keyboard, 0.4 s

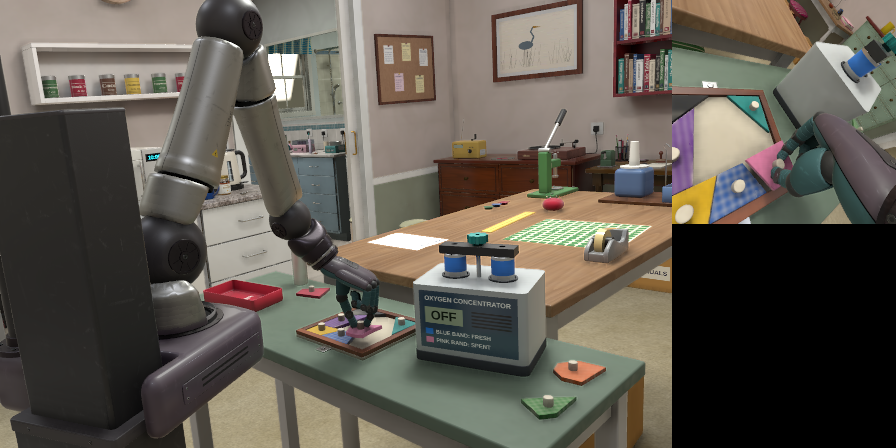R 15 397 1054, 0 100 0, 100 0 -6, 2, tips 15 34 125, 16 59 126, 7 44 66, -10 41 59, -21 41 54. Camera 451, -2 19 98, 100 8 0

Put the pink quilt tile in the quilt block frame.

> d1 s1 x2 thumb 1 0 0
